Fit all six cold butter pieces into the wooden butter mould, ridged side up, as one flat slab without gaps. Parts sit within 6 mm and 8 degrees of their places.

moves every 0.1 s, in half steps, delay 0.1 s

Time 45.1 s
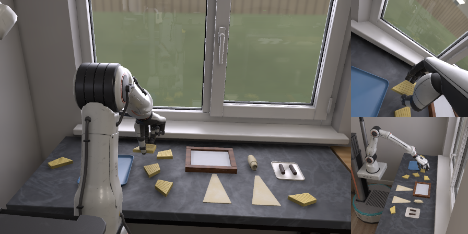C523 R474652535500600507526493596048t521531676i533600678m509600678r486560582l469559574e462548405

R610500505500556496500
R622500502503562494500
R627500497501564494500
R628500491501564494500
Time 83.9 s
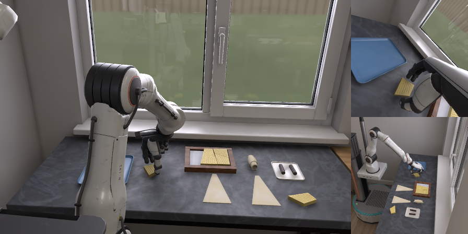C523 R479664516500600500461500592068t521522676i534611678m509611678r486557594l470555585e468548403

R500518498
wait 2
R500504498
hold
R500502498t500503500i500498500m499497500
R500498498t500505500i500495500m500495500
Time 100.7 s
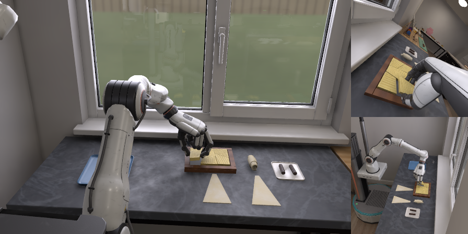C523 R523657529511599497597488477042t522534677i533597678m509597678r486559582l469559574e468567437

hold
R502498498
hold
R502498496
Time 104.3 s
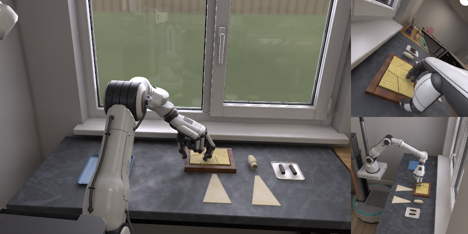C523 R523660529511599498597489477069t521519676i534609678m509609677r486558587l470555580e468567437

Rt500505500r500500503l501500502
R500496498r500500503
R500488498r500500503
R500474498
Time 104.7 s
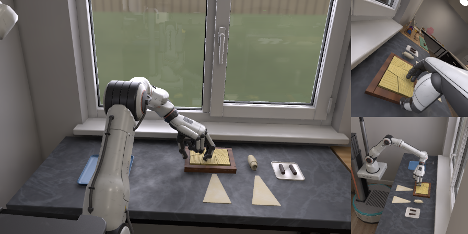C523 R523660529511599498597489477066t521522676i534610678m509610678r486558591l470555584e468567437

R498454496r500499502
R495432487
R489418467500500504500
R480410440501500508500
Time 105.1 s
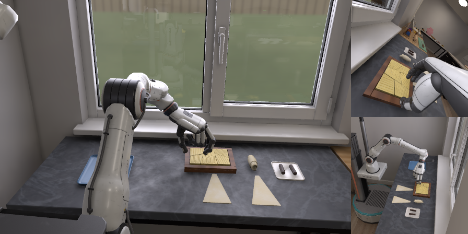C523 R523651528511599498597489477065t521523676i534610678m509610678r486557593l470555584e468564434

R474418421503500510500
R472432419503500512500
R477450429501500510500
R483466448499500508500
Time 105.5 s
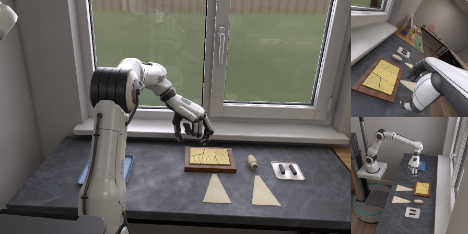C523 R517633513504600501597496477065t521523676i534610678m509610678r486557594l470555584e465553416

R489480469
hold
hold
hold
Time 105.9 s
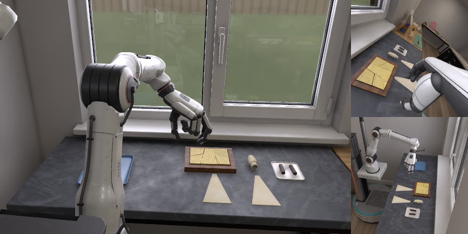C523 R514628506500600501597500478065t521523676i534610678m509610678r486557594l470555584e464549408

hold
hold
hold
hold
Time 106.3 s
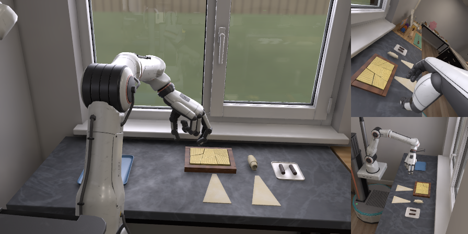C523 R514629506500600500597500477065t521523676i534610678m509610678r486557594l470555584e464549408

hold
hold
hold
hold
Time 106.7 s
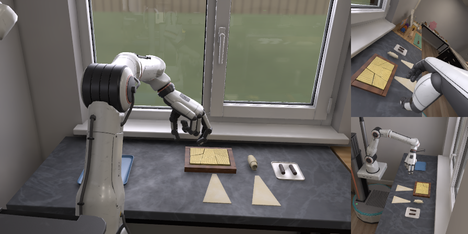C523 R514629506500600500597500477065t521523676i534610678m509610678r486557594l470555584e465549408

hold
hold
hold
hold
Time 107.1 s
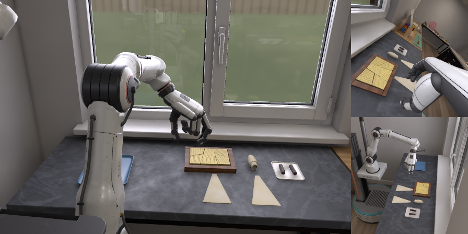C523 R514629506500600500597500477065t521523676i534610678m509610678r486557594l470555584e465549408

done
